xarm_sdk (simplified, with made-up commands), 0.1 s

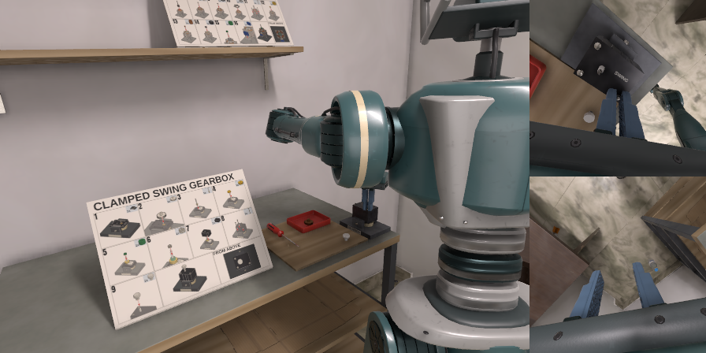R 390 -228 179, -1 0 -100, -2 100 0, 40. L 440 75 97, 1 0 -100, -52 -85 0, 6. Base. Camera -549 346 530, 95 6 -30, 5 -100 -6
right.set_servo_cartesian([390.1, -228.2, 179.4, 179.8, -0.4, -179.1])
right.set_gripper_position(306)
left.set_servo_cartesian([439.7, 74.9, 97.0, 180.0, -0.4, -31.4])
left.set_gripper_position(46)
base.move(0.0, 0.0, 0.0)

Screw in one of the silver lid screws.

right.set_servo_cartesian([390.0, -228.2, 179.5, 179.8, -0.3, -179.1])
left.set_servo_cartesian([439.7, 74.5, 97.1, 180.3, 0.0, -60.9])
left.set_gripper_position(28)
base.move(-0.2, 0.1, 0.0)
